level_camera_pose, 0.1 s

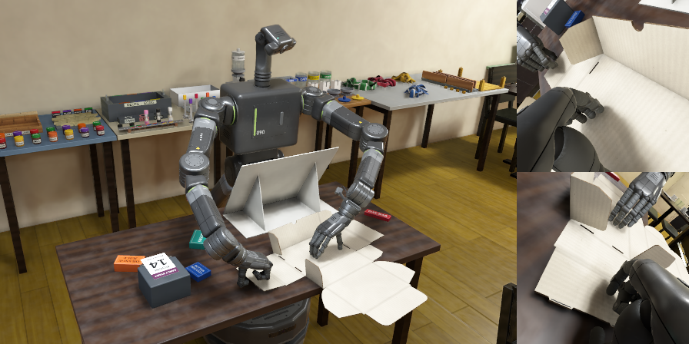R 14 876 1174, 9 99 6, 86 -11 50, 27, tips 16 17 107, 16 76 107, 6 44 75, -10 40 66, -21 39 60. L 252 869 1349, 1 100 -6, 93 1 37, 91, tips 18 7 124, 20 -99 125, 4 -98 124, -12 -99 122, -28 -99 105. Base. Camera 885, 1 40 92, 100 -3 0
R503719543509599506586489550027t500500500i500500500m500500500r500500500l500500500 L563717587501600494593501537091t500500500i500500500m500500500r500500500l500500500 B500500500

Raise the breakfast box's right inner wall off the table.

R506721545509599505586490550027 L564722588504600496593497536087t498497501i501501500m501500501l501500500
